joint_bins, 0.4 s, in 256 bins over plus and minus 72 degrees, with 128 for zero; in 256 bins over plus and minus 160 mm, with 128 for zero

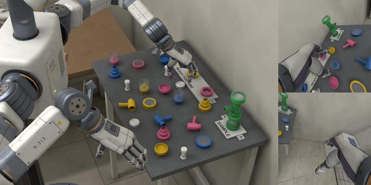R joints 117 88 -85 135 86 -86 47, 400 -330 319, 0 0 -100, 100 0 0, 96, tips 15 -12 123, 21 106 124, 4 106 125, -13 107 122, -28 104 102. L joints 82 65 -88 121 52 -67 61, 529 253 138, 0 0 -100, -100 4 0, 60, tips 15 -9 124, 24 -84 126, 6 -84 125, -10 -40 66, -22 -39 60. Torso joints 735. Base. Camera 561 -1046 1186, -11 74 -66, 99 14 -1

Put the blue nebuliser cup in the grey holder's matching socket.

128 128 128 128 128 128 128 255 128 128 128 128 128 128 128 128 128 128 128 128 128 128 128 118 126 125 125 116 136 132 160 128 128 128 128 128 128 128 128 128 128 128 128 128 128 128 128 128 128 128
